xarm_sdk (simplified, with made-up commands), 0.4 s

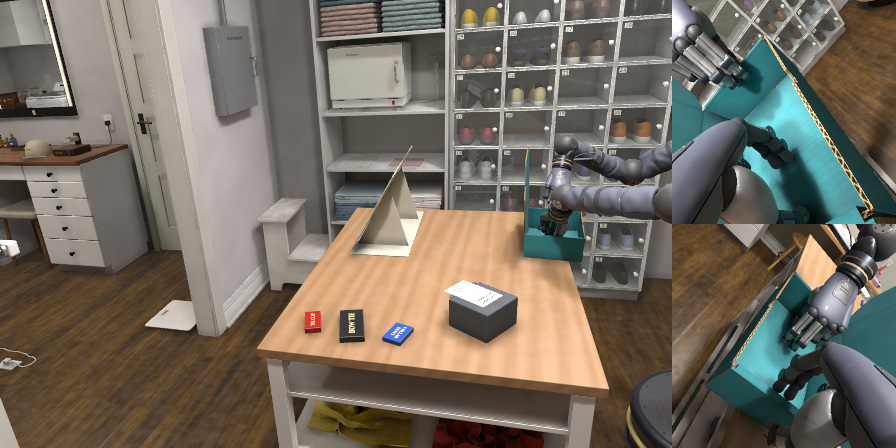R 543 -132 912, 13 0 -99, 7 100 1, 29, tips 15 25 124, 24 68 125, 7 68 125, -10 40 66, -22 40 57. L 565 46 858, 15 -3 -99, 6 100 -2, 49, tips 15 -15 124, 24 -78 125, 7 -78 125, -10 -40 66, -21 -39 59. Base. Camera 725 1599 1523, 31 -88 -36, -95 -31 -7
right.set_servo_cartesian([543.3, -132.2, 912.1, 179.6, 7.3, 175.7])
right.set_gripper_position(253)
right.move_thumb(14.7, 24.9, 123.9)
right.move_index(23.7, 68.5, 125.3)
right.move_middle(6.6, 68.5, 125.0)
right.move_ring(-9.9, 39.9, 66.3)
right.move_little(-21.8, 40.2, 57.0)
left.set_servo_cartesian([565.0, 46.3, 858.3, -178.9, 8.4, 177.0])
left.set_gripper_position(430)
left.move_thumb(15.4, -14.5, 124.3)
left.move_index(24.3, -77.8, 125.2)
left.move_middle(6.6, -78.4, 124.9)
left.move_ring(-10.1, -40.4, 66.1)
left.move_little(-21.4, -38.9, 59.2)
base.move(0.0, 0.0, 0.0)

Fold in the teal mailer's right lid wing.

right.set_servo_cartesian([543.6, -175.6, 963.7, 170.0, 6.5, 171.2])
right.set_gripper_position(263)
right.move_thumb(14.6, 24.0, 123.9)
right.move_index(23.6, 69.2, 125.1)
right.move_middle(6.6, 68.7, 125.1)
right.move_ring(-10.0, 39.9, 66.7)
right.move_little(-20.9, 39.1, 59.5)
left.set_servo_cartesian([564.4, 49.9, 841.5, -179.6, 8.0, 176.8])
left.set_gripper_position(428)
left.move_thumb(16.2, -15.5, 125.1)
left.move_index(24.3, -78.6, 125.2)
left.move_middle(6.6, -78.5, 124.8)
left.move_ring(-10.4, -40.6, 65.7)
left.move_little(-21.2, -38.8, 59.2)
base.move(0.1, 0.0, 0.0)
